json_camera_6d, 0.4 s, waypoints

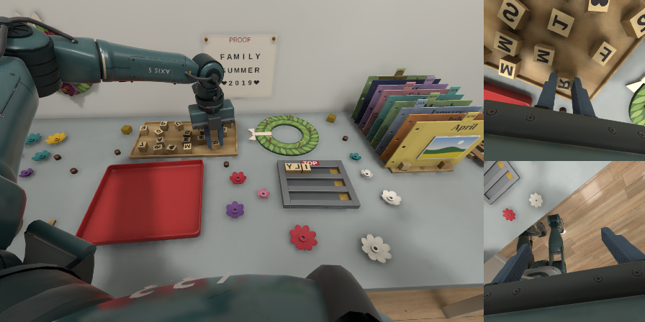R 355 7 139, 0 70 71, 93 26 -25, 110. L -78 -55 629, 0 70 72, 96 -20 20, 23. Base. Head 21 46. Camera 1238, 0 -70 -71
{"right": {"position": [0.355, 0.007, 0.139], "rotation": [0.359, -0.667, 0.653, 0.933, 0.257, -0.251], "gripper": 0.110}, "left": {"position": [-0.078, -0.055, 0.629], "rotation": [-0.284, -0.688, 0.668, 0.959, -0.203, 0.198], "gripper": 0.023}, "base": [0.000, 0.000, 0.000], "head": [0.368, 0.796]}

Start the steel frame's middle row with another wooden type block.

{"right": {"position": [0.354, 0.006, 0.139], "rotation": [0.359, -0.667, 0.653, 0.933, 0.257, -0.251], "gripper": 0.110}, "left": {"position": [-0.077, -0.068, 0.616], "rotation": [-0.288, -0.687, 0.667, 0.958, -0.206, 0.202], "gripper": 0.017}, "base": [0.000, 0.000, 0.000], "head": [0.365, 0.795]}
